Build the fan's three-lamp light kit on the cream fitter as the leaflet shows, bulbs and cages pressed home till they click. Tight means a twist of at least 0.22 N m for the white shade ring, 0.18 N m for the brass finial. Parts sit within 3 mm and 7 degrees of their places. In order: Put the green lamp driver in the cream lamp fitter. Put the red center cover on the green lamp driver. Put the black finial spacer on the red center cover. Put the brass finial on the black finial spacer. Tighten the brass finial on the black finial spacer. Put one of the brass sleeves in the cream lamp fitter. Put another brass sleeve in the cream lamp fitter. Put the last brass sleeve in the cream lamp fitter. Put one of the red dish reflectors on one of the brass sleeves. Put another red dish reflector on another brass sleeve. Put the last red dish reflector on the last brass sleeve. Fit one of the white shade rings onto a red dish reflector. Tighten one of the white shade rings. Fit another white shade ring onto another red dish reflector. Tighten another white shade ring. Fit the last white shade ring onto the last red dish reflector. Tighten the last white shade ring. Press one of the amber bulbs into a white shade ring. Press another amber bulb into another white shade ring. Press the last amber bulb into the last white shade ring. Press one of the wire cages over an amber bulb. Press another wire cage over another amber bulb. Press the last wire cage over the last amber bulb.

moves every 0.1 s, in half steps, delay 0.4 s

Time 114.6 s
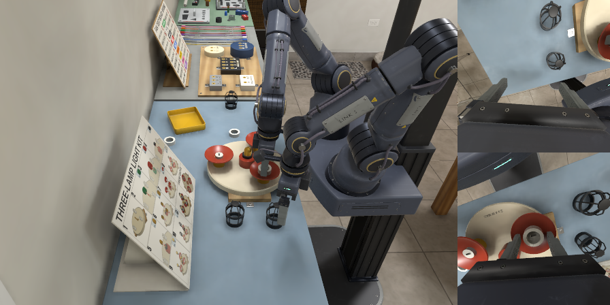C537 R534689477500600500491500400055e542578535 L542674420500600500534500594110e601563419

hold
R501498502500500500500
hold
hold
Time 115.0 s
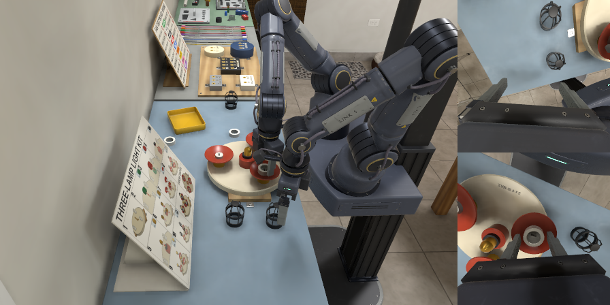C537 R534689477500600501548500412055e536582538 L542674420500600500534500594110e601563419

R501500502500500500476
hold
hold
hold
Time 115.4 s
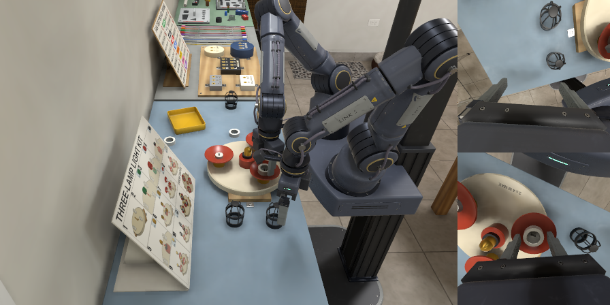C537 R534689477500600500549500413055e536582539 L542674420500600500534500594110e601563419

hold
R503498501
R503498501500508500500
R503498501500546500500
R503500501498586501500e528478481
R503500501498608501500
